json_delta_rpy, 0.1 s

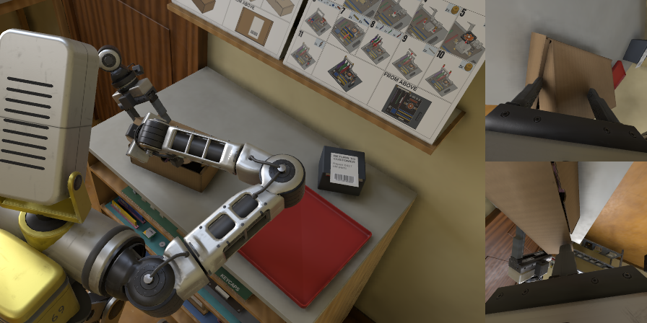R 381 93 153, 39 62 -68, -84 -6 -53, 0. L 486 130 115, 5 -58 -82, 12 -81 58, 86. Base. Camera -213 -483 929, 63 29 -72, 49 -87 7

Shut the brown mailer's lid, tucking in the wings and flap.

{"right": {"position": {"x": 3.4, "y": 0.1, "z": -6.4}}}
